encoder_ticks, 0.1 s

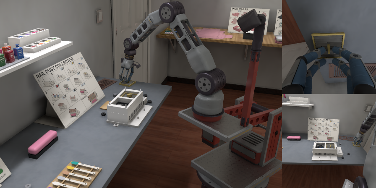R joints 79 34 98 5 36 -107, 445 -611 814, 8 -18 -98, 91 42 0, 16, tips 18 -16 146, 18 16 146, -18 16 146, -18 -16 147. Torso joints 276. Base. Camera 1489 954 1530, -55 -73 -40, -80 60 0
2949,2436,3167,2101,2463,826,16,18,-16,146,18,16,146,-18,16,146,-18,-16,147,276,0,0,2048

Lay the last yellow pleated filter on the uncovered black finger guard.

2949,2442,3170,2102,2454,825,16,18,-16,147,18,16,147,-18,16,147,-18,-16,147,276,0,0,2048
